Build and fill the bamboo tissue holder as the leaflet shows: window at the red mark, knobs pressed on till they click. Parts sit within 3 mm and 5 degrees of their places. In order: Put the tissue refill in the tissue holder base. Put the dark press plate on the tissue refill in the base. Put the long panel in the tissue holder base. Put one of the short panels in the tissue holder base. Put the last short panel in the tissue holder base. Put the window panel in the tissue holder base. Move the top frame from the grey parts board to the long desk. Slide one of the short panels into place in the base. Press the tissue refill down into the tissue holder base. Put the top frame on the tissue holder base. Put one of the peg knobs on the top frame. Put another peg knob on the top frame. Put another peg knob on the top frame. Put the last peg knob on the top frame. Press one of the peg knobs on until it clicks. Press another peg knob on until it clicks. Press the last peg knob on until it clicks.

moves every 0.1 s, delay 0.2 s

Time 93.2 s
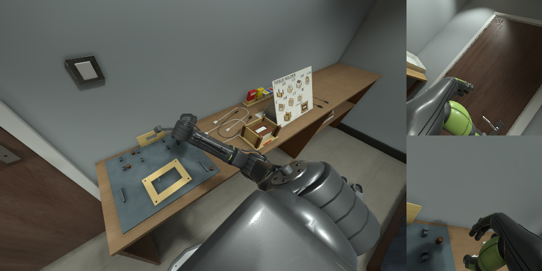C546 R477627385502593538498462593036t515521624i524572625m506572625r490540566l478539559e548615319 L378563203476500597592532523096t515512623i521394624m504394625r487393622l472396602e475608141 E460545

R451500500502485495500
R451500500503485495500
R452500500503485495500e472489507
R452500500503485495500
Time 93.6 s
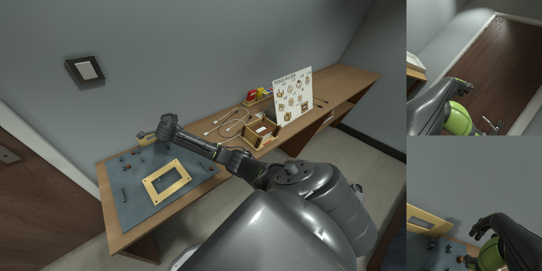C546 R456627385501591541474461588036t515521624i524572625m506572625r490540566l478539559e535613322 L378563203476500597592532523096t515512623i521394624m504394625r487393622l472396602e475608141 E460545

R453500500503485495500
R462503500502487497500
R479508500501493499500
R493509500500497500500
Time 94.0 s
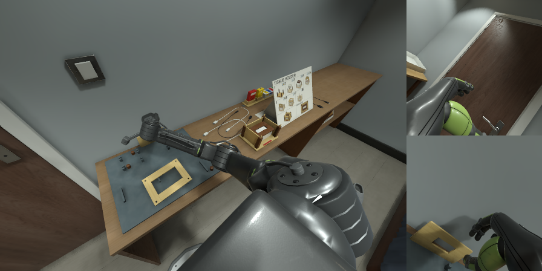C546 R435627386499589545452460578036t515521624i524572625m506572625r490540566l478539559e522608324 L378563203476500597592532523096t515512623i521394624m504394625r487393622l472396602e475608141 E460545

R500505500
hold
hold
hold
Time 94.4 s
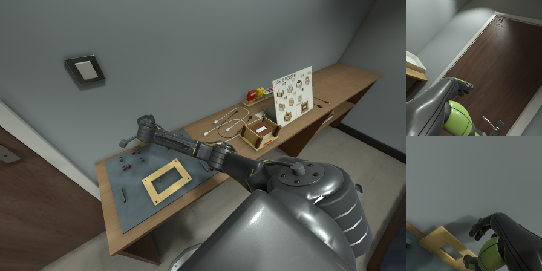C546 R431629386498589545448460576036t515521624i524572625m506572625r490540566l478539559e518607324 L378563203476500597592532522096t515512623i521394624m504394625r487393622l472396602e475608141 E460545

hold
hold
R502500500
R503500500
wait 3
